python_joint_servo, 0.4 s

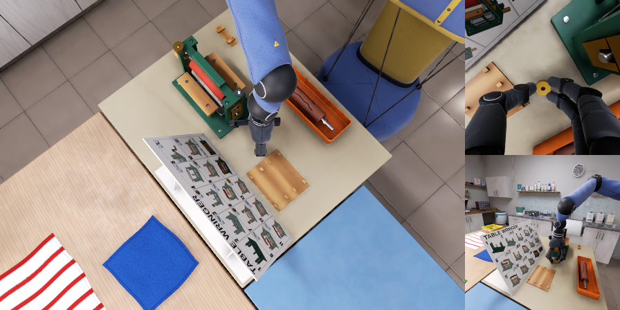R joints 113 29 -124 103 -64 15 -59, 776 -155 36, 0 0 -100, -77 -64 0, 19, tips 0 -23 176, 15 19 178, -15 18 178. Torso joints 641. Base. Camera 1065 19 1107, -18 -18 -97, -63 77 -3
arm.servo_j([1.973, 0.502, -2.164, 1.789, -1.119, 0.257, -1.026])
arm.gripper.move(0.019)
arm.move_thumb(0.000, -0.023, 0.176)
arm.move_index(0.015, 0.019, 0.178)
arm.move_middle(-0.015, 0.018, 0.178)
torso.move(0.641)
base.move(0.000, 0.000, 0.000)

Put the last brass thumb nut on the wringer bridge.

arm.servo_j([2.097, 0.503, -2.141, 1.791, -1.182, 0.380, -1.140])
arm.gripper.move(0.004)
arm.move_thumb(0.000, -0.010, 0.172)
arm.move_index(0.015, 0.010, 0.175)
arm.move_middle(-0.015, 0.008, 0.175)
